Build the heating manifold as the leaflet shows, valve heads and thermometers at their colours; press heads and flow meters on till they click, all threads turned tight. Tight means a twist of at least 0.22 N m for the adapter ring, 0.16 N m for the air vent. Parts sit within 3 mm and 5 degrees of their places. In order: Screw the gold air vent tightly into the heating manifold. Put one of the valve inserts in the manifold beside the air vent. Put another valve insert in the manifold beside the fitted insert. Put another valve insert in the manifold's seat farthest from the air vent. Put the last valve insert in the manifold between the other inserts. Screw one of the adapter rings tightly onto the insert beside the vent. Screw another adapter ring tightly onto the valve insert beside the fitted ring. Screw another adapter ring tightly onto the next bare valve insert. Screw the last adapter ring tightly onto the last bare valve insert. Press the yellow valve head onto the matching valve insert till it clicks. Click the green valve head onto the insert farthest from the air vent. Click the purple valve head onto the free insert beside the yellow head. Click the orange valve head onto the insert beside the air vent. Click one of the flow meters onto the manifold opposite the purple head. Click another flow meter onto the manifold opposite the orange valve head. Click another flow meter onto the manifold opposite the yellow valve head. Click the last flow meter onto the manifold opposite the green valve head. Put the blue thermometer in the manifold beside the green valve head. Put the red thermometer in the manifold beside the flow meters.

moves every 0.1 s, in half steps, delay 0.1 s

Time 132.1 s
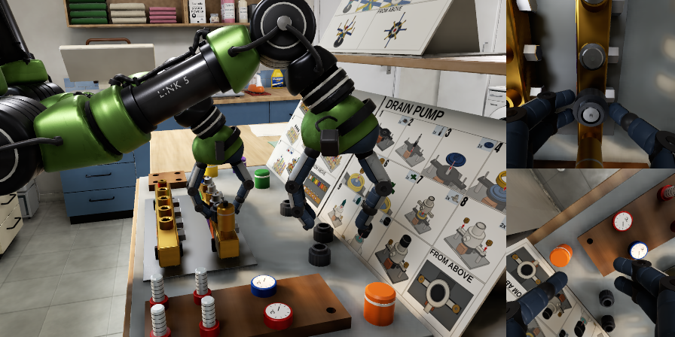C517 R525554372500600500403500523050t500466645i512533647m488533646e427526366 L483572425499600499596501528035t500528645i512475645m488476646e388530457

L498496500502358498500t500499500m500498500
L498496500502382498500t500495500i500503501m500499500
L498496502502428500500
L498498502502494500500t500495500i500503501
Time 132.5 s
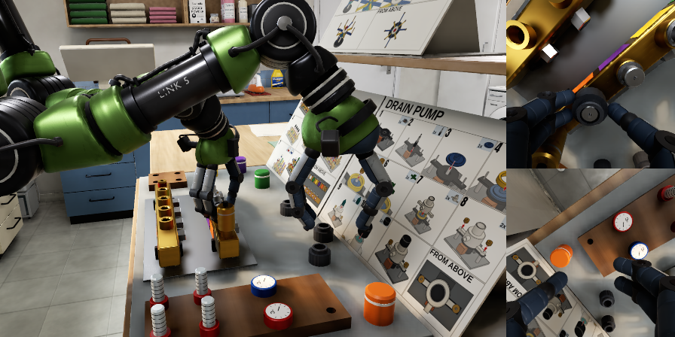C517 R525554371500600500403500523050t500466645i512533647m488533646e427526366 L483572425501600500547500588033t500525646i512476646m488474646e397525449

L496498502500562502500t500499500i500499500
L496498500500610500500t500492497i500506498m500506498
L498498500500634500500t500484494i500513496m500513497
L498498498500640498500t500478491i500518494m500517495
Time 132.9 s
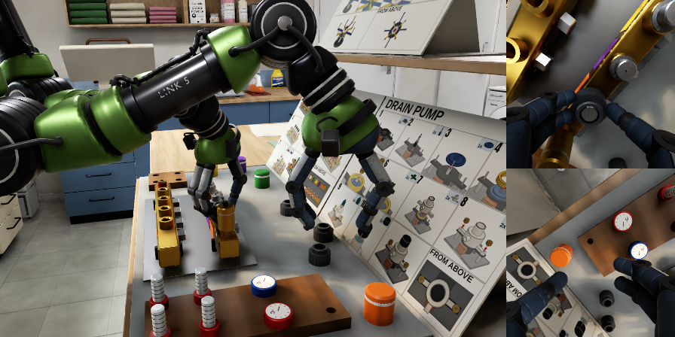C517 R525554372500600500403500523050t500466645i512533647m488533646e427526366 L483572426499600500576501565030t500524645i512477646m488476646e394527452

L500498496500642498500i500515496m500515496
L500500496498618496500t500478492i500514496
L500500498498576496500i500515495m500513496
L498500502t500480492i500519493
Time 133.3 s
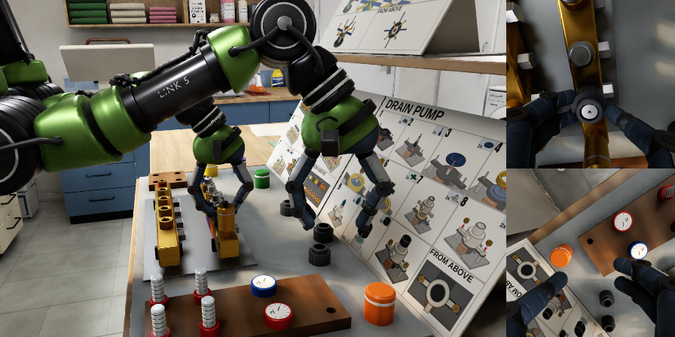C517 R525554371500600500403500523050t500466645i512533647m488533646e427526366 L483572424500600500600500492027t500521644i512475647m488480645e386530458

hold
Lt500481493i500522493m500510497
L498500506
Lt500486495i500517495m500508498
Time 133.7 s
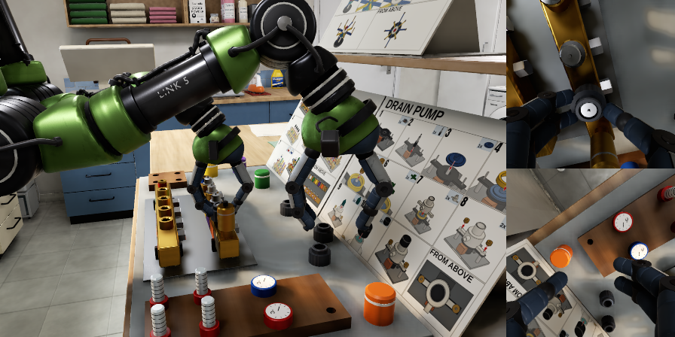C517 R525554371500600500403500523050t500466645i512533647m488533646e427526366 L483572424500600499599500488027t500521644i512475646m488480645e386531458

Lt500495499i500506499m500503499
L498500506502500500500t500501500i500499500m500499500
Lt500502500i500498500m500498500
L498502506500490500500t500503500i500497500m500497500
L496502506500454500500
L496502506500410502500i500499500
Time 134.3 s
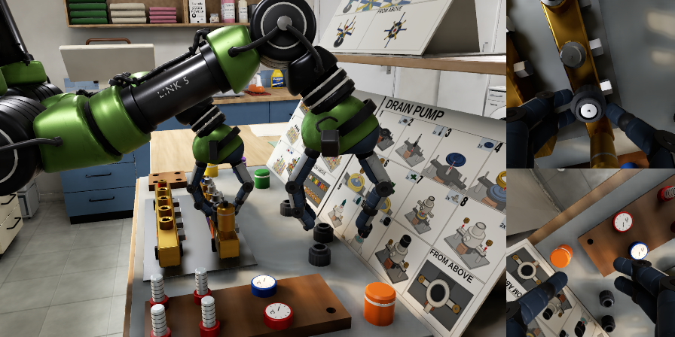C517 R525554371500600500403500523050t500466645i512533647m488533646e427526366 L483572425500600500599500489032t500524645i512472647m488477646e386531458

L496500504500376500500i500501500
L498498502500362500500
L498498502502360498500
L500496502502366498500t500501501i500504500m500498501
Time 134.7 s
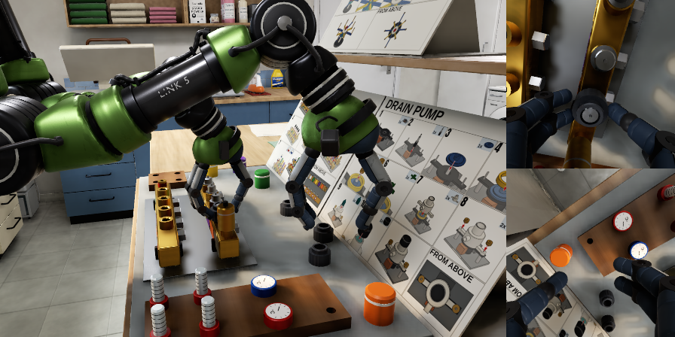C517 R525554372500600500403500523050t500466645i512533647m488533646e427526366 L483573425499600499588501547035t500527645i512472647m488476646e390529454

L500496502502406498500i500505500
L498496502i500505500
Lt500501500i500505500
L498498502500506500500t500496499i500503499m500503499
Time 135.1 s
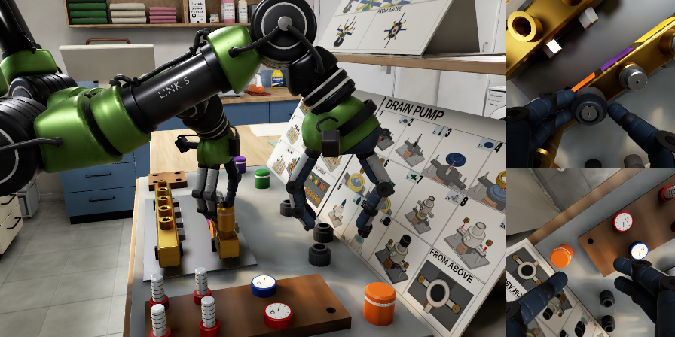C517 R525554371500600500403500523050t500466645i512533647m488533646e427526366 L483572426501600500545500589035t500528646i512476647m488474647e398525449

L498498500500548500500t500487496i500509497m500510497
L500498500500592502500t500479493i500515495m500516496
L498498500500624500500t500485495i500513496m500510497
L498500500500638500500i500513496
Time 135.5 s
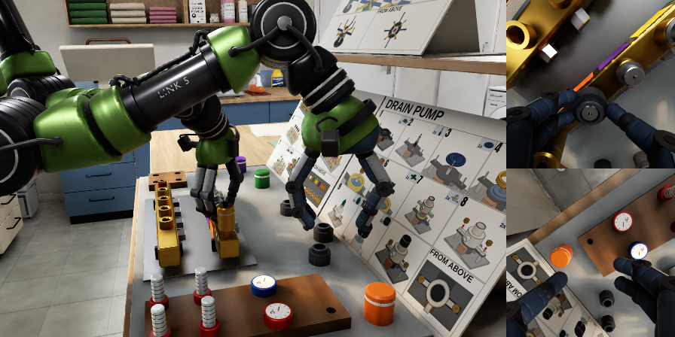C517 R525554371500600500403500523050t500466645i512533647m488533646e427526366 L483572425500600500563500578028t500523644i512478646m488479645e395526451

L496500502500642498500t500485495i500516495m500508498
L496500504500636498500t500482493i500518493m500509497
L495500508500598496500t500482493i500520493
Lt500480493i500522493m500509498
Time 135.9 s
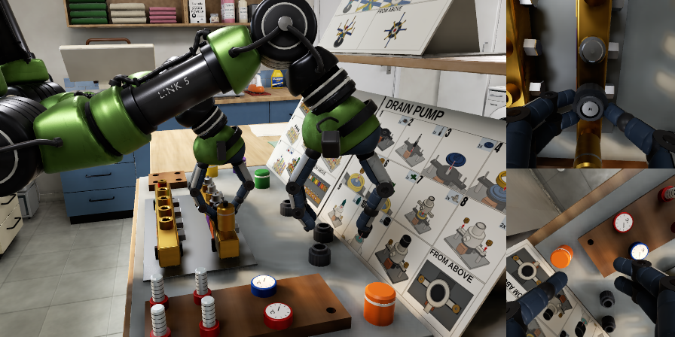C517 R525554371500600500403500523050t500466645i512533647m488533646e427526366 L483572424499600500599501510026t500522644i512477646m488482645e388530457

L499500508i500523492m500508498
hold
hold
hold
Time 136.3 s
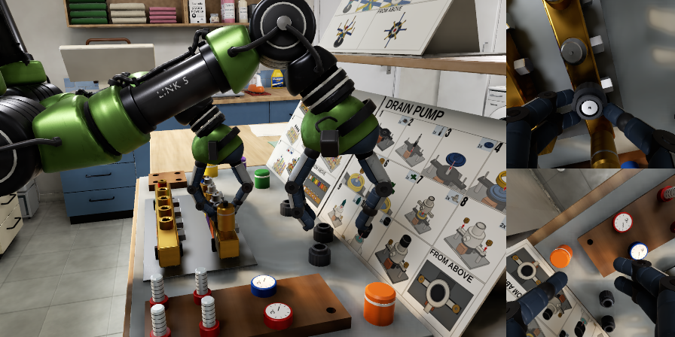C517 R525554371500600500403500523050t500466645i512533647m488533646e427526366 L483572424500600500599500489026t500522644i512475647m488483645e386530458

R498508524500498498500 Lt500490497i500513497m500504499
R500518548500496498500 L497502510500502500500t500500499i500501500m500501500
R502532578500492500500 L497502510500500500500t500501500i500499500m500498500
R502540596500488500500 L497498510t500503500i500498500m500497500
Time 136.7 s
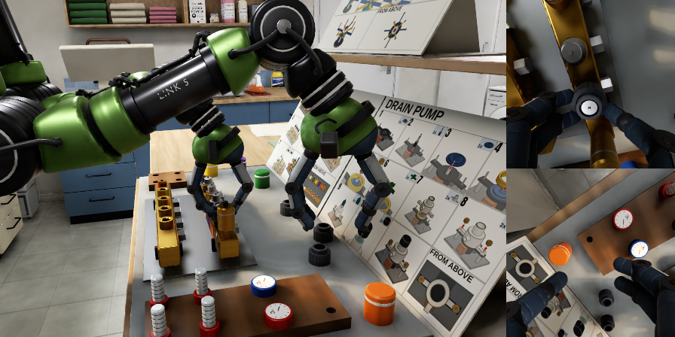C517 R525555374500600500402500522050t500466645i512533647m488533646e426527367 L483572424500600500599500489027t500523644i512474647m488483645e386530458

R503548609500486500500 L499474510i500498500m500497500
R503550613500486500500 L497448512500498500500t500500499i500500499m500501500
R503548613500488500500 L493432538500488500500t500508500i500492499m500489500
R503546607500488498500 L486438569500476500500t500510501m500487501
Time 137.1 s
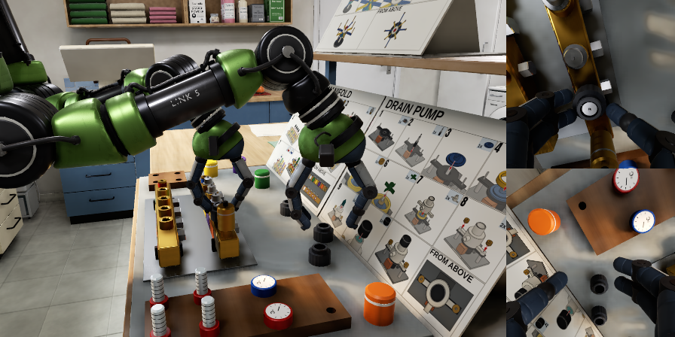C517 R526563391500600500401500515050t500466645i512533647m488533646e427526372 L483569425500600500599500489032t500525644i512472647m488479645e386530458

R501538588500490498500 L480462603500466500500
R501528566500492498500 L476486622500462500500t500505501
R499514540 L475502634502462500500
L477508637502462500500
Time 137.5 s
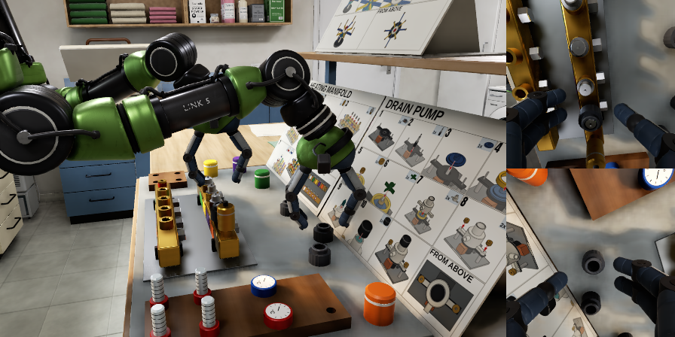C517 R527571408500600499400500509050t500466645i512533647m488533646e429524378 L480561442500600499600500509052t500535645i512465646m488466646e382532463

R498502506 L477508637502462500500m500499500
R498500500 L477510637502460500500
L475510636502460500500
L475510636500460500500
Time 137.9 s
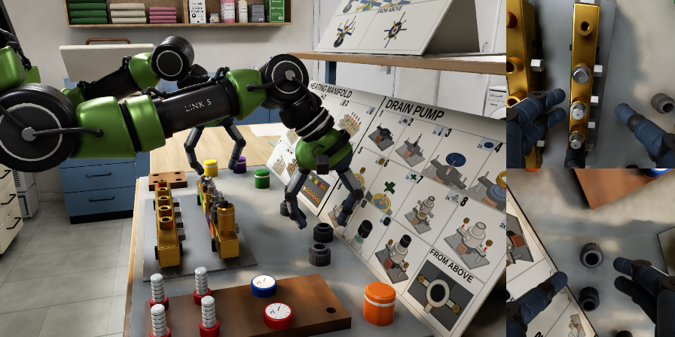C517 R527571409500600500400500508050t500466645i512533647m488533646e429524378 L477563463501600499596500528053t500536645i512465646m488466646e378533467

L477508637500462500500
L477508637502462500500
L477510637502462500500
L477510637502460500500
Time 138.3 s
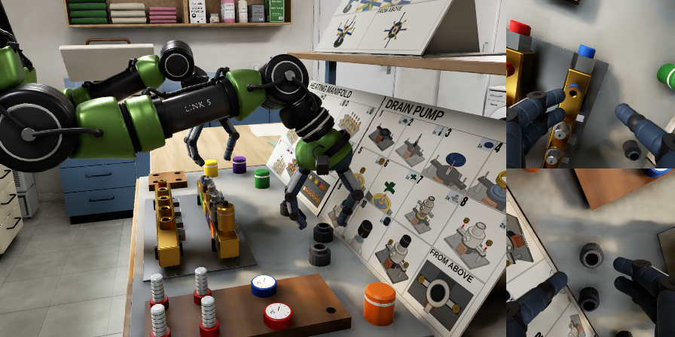C517 R527571409500600500400500508050t500466645i512533647m488533646e429524378 L474564486500600499587500549053t500536645i512465646m488465646e375533470

L477510637502460500500
L477508637502462500500
L477508635502462500500
L477508631502464500500
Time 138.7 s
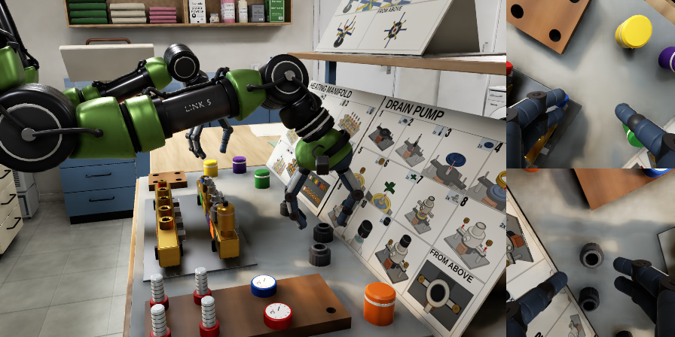C517 R527571409500600500400500508050t500466645i512533647m488533646e429524378 L470566509500600499574500568053t500536645i512465646m488465646e377533473

L479506609502468500500
L483504583502476500500
L490502549502486500500
hold
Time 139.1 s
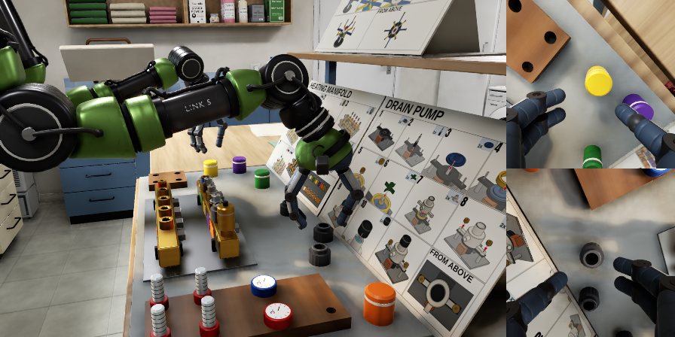C517 R527571409500600500400500508050t500466645i512533647m488533646e429524378 L467568530500600499558500581053t500536645i512465646m488465646e381532479

hold
hold
hold
hold
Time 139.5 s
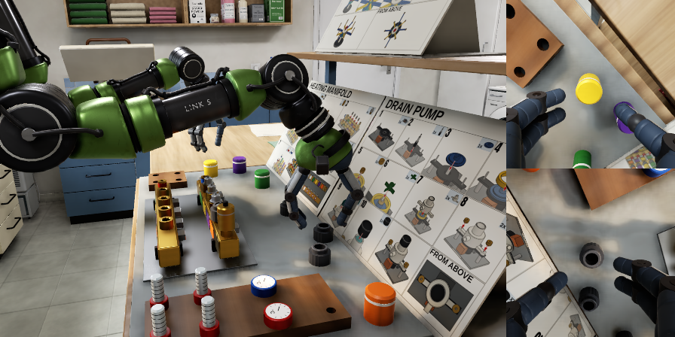C517 R527571409500600500400500508050t500466645i512533647m488533646e429524378 L466568532500600500557500582053t500536645i512465646m488465646e381532479

hold
R500498498 L498498496
hold
hold
R498498498
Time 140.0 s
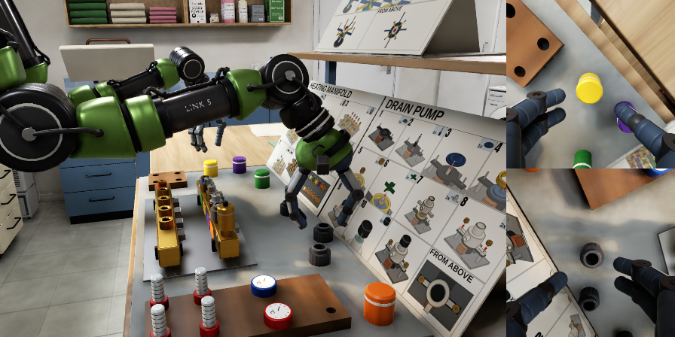C517 R527571409500600500400500508050t500466645i512533647m488533646e429524378 L466568532500600500557500582053t500536645i512465646m488465646e381532479

hold
hold
R496520498
R496544496
R494564496
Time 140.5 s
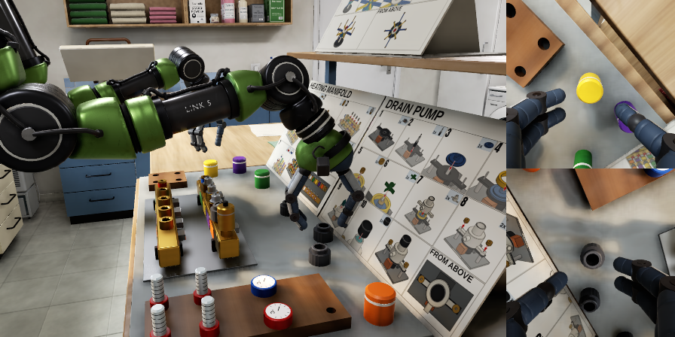C517 R527573409500600500400500508050t500466645i512533647m488533646e429524378 L466568532500600500557500582053t500536645i512465646m488465646e381532479

R496568498t500504500i500496500m500496500
R496560500t500505500i500495500m500495500
R498546500502498500500t500505500i500495500
R498528500t500505500i500495500m500495500
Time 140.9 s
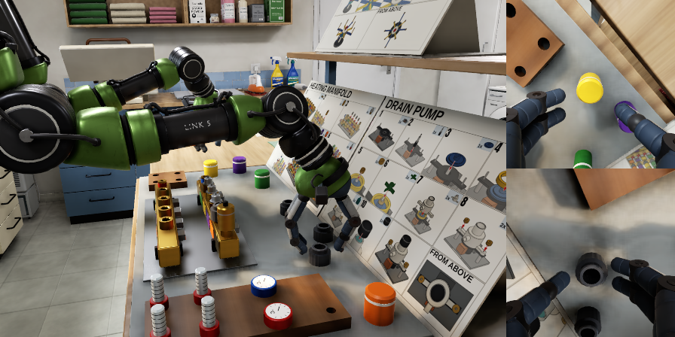C517 R527584409500600500400500508043t500469645i512529647m488530646e429524378 L466568532500600500557500582053t500536645i512465646m488465646e381532479

Rt500505500i500495500m500495500
Rt500505500i500495500m500495500
Rt500505500i500495500m500495500
Rt500500501i500494500m500495500
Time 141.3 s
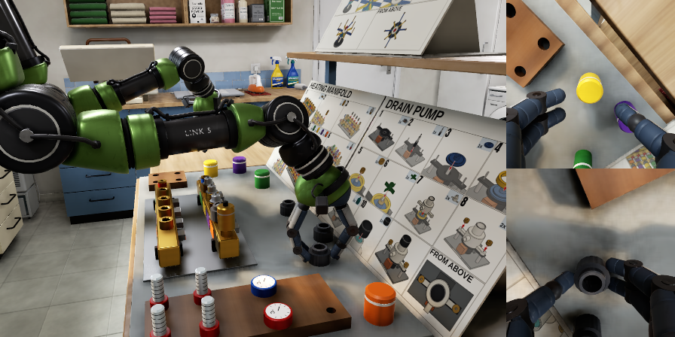C517 R527586409500600500400500508032t500475646i512524647m488524647e429524378 L466568532500600500557500582053t500536645i512465646m488465646e381532479

Rt500503499i500497499m500498499
Rt500508497i500495498m500496498
Rt500514495i500493497m500493498
R498484498i500491497m500492498
R498458498i500490497m500491498
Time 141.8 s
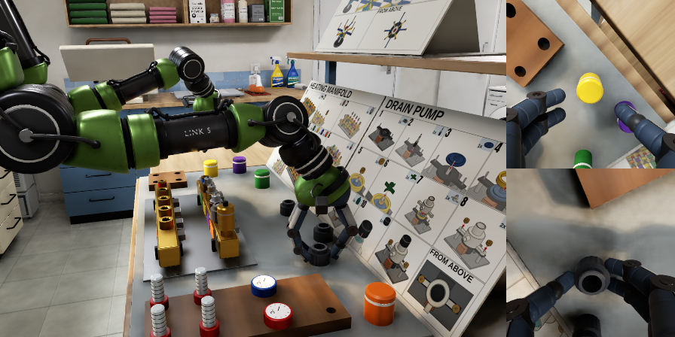C517 R527586409500600500400500508030t500476645i512523647m488524646e429524378 L466568532500600500557500582053t500536645i512465646m488465646e381532479

R481436509500494500500t500510497
R454426526500482500500
R424432546500472502500
R405442559500466502500 L498498500
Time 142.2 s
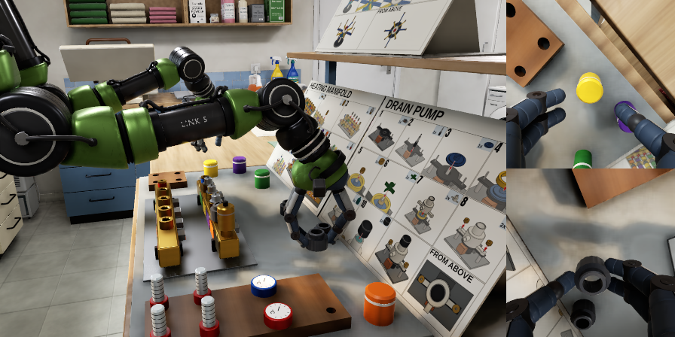C517 R523577411500600500400500502030t500477645i512523647m488524646e424526377 L467568532500600500557500582053t500536645i512465646m488465646e381532479

R394452566500464504500
R390458567500464504500
R388460569500464504500
R388460569500464504500
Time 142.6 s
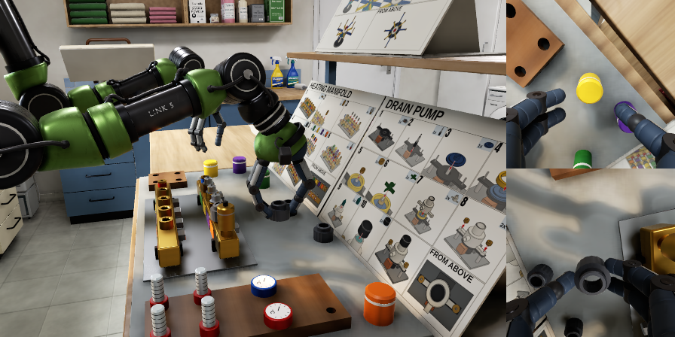C517 R508569421499600500401499484030t500477645i512523647m488524646e416529377 L466568532500600500557500582053t500536645i512465646m488465646e381532479

R388460569500464504500
R390460567500466504500
R405470559500470502500
R428488544500476502500
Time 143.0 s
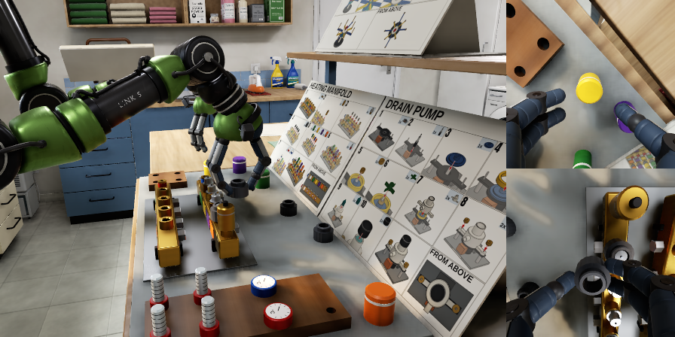C517 R489563432498600499407498464030t500477645i512523647m488524646e408531376 L466568532500600500557500582053t500536645i512465646m488465646e381532479

R456502527500484502500
hold
R492502503
hold
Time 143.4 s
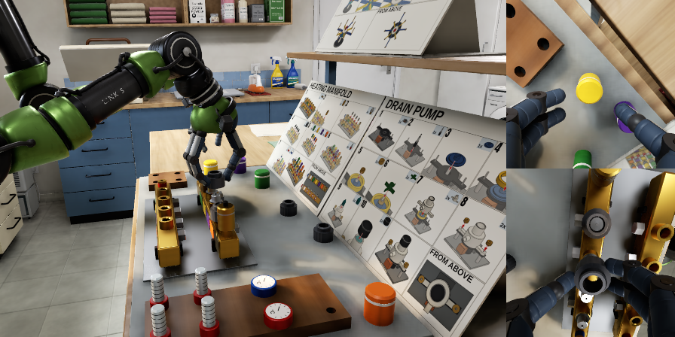C517 R480561439497600498411497454030t500477645i512523647m488524646e405532376 L466568532500600500557500582053t500536645i512465646m488465646e381532479

hold
hold
R498512498502500500500
R500524498 L498498498
R500532498502500498500
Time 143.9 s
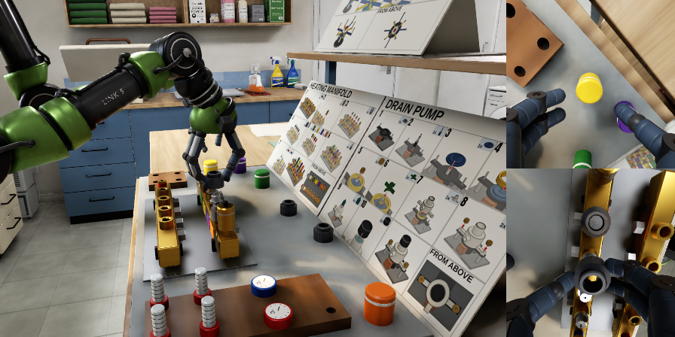C517 R479562439497600499411497454030t500477645i512523647m488524646e404532376 L466568532500600500557500582053t500536645i512465646m488465646e381532479

R498530498502500498500
R498528498
R498528498
R498528498
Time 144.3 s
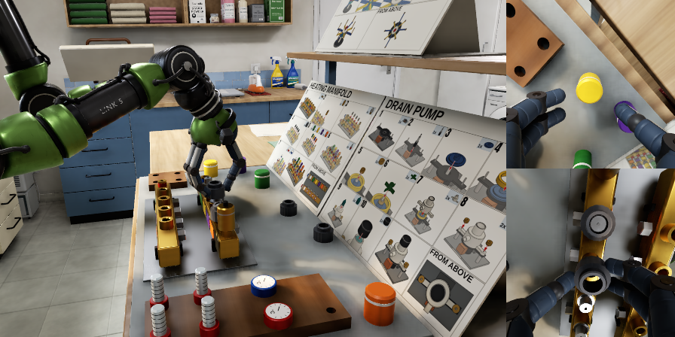C517 R479567439497600500411498454030t500477645i512523647m488524646e403533375 L467568532500600500557500582053t500536645i512465646m488465646e381532479

R498526498500506500500
R498518498500536500500
R498508498500568500500
R498502496500594500500
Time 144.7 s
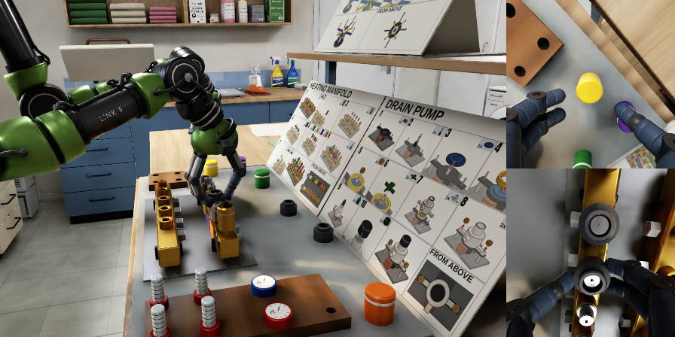C517 R480572439497600500409498458029t500477645i512523646m488523646e402533374 L466568532500600500557500582053t500536645i512465646m488465646e381532479

R498502496500604500500
R498502496500608498500
R498502496500610498500
R496502496498610500500
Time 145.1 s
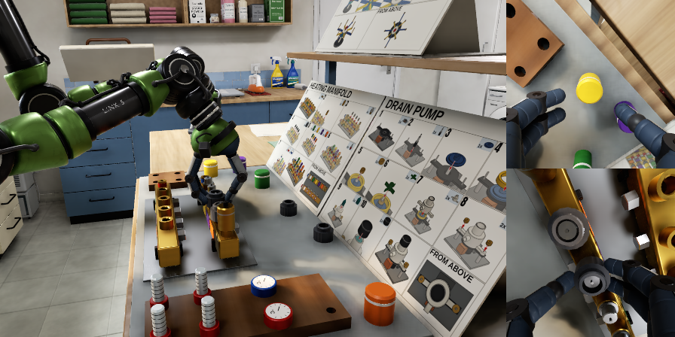C517 R480572439497600502401497513029t500476645i512523646m488523646e405532378 L466568532500600500557500582053t500536645i512465646m488465646e381532479

R496502496498604500500
R498502496498574500500
hold
hold
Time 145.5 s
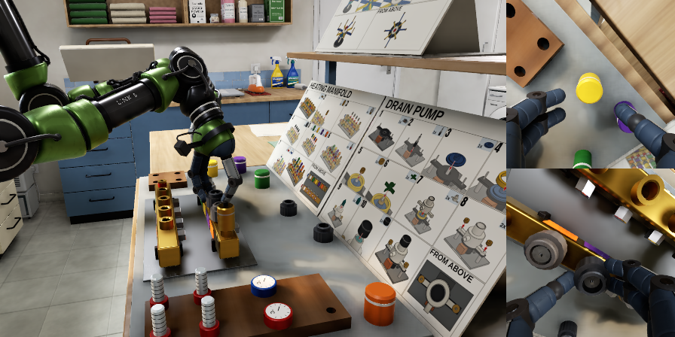C517 R480572438499600503424498565029t500477645i512523646m488523646e409529385 L466568532500600500557500582053t500536645i512465646m488465646e381532479

R498500496500504500500
hold
hold
R498498498496500500500t500505499i500495499m500496499
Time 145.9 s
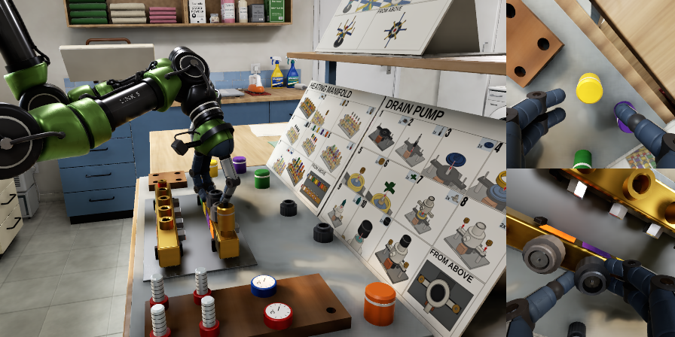C517 R480572438500600503428498570029t500477645i512523646m488523646e410529386 L466568532500600500557500582053t500536645i512465646m488465646e381532479

R496496498494498500500t500499500i500499500m500499500
Rt500498500i500501500m500501500
R498496498498490500500t500498500i500503500m500503500
R498498498500452500500
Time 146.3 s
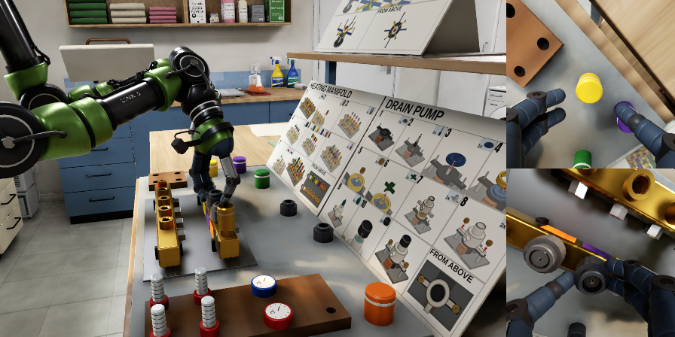C517 R479572438500600500428500569032t500475645i512524647m488524646e410529386 L467568532500600500557500582053t500536645i512465646m488465646e381532479

R498498500500408500500t500499500
R498498500500376500500
R498498500502364498500
R500498500502360498500
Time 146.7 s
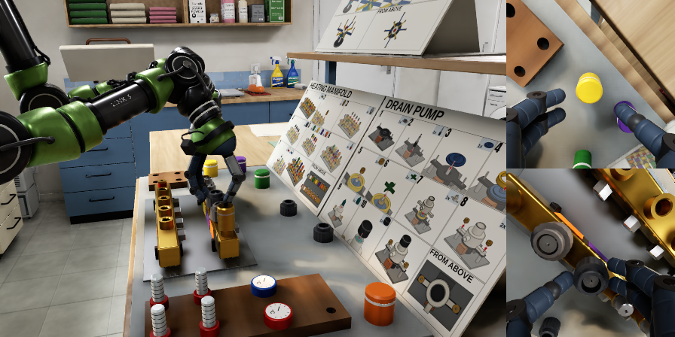C517 R479572438499600499406499534036t500473645i512526647m488527646e406531381 L466568532500600500557500582053t500536645i512465646m488465646e381532479

R500498500502368498500t500499500i500496500m500496500
R500496500502406498500i500495500m500495500
R500496500502458498500i500495500
R500498498502530498500i500499500m500495500
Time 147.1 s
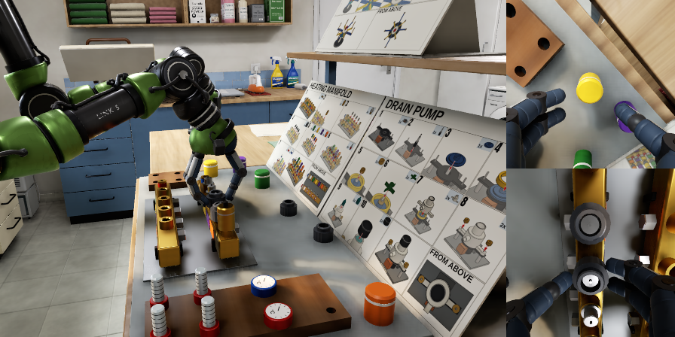C517 R479571439499600499408499461035t500472645i512524647m488524646e402533374 L466568532500600500557500582053t500536645i512465646m488465646e381532479

R500500498502588500500t500501500i500498499m500499500
R500500498502624500500t500509498i500493498m500494498
R500498498500640498500t500516495i500487496m500488496
R500498498498644498500t500521492i500483494m500483494
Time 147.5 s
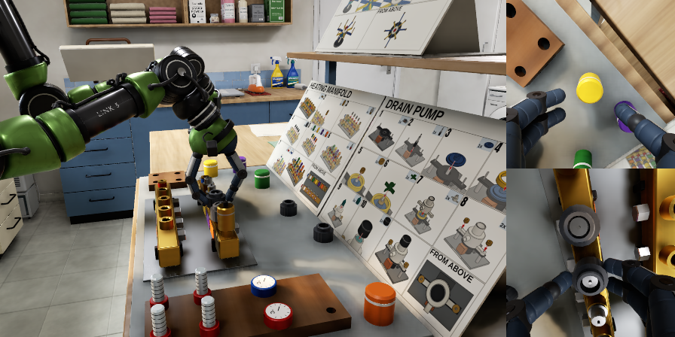C517 R479572438499600500400499493032t500473645i512522646m488522647e403532376 L466568532500600500557500582053t500536645i512465646m488465646e381532479

R500496496498638498500t500515495i500488496m500488496
R500496496498598498500t500504499i500496499m500496499
R500496496498544498500t500498501i500501500m500501500
R500496498498470500500t500496501i500502500m500503500
